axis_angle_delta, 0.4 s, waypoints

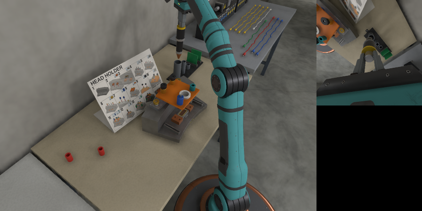R 823 -30 399, -1 0 -100, 100 8 -1, 23. Base. Camera -211 488 949, 65 -24 -72, -35 -94 1

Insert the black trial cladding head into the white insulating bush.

position: -16.1 5.4 5.3; rotation: 0.08 -0.52 -0.85 0.5; gripper: 0.0
base: 0.0 0.0 0.0
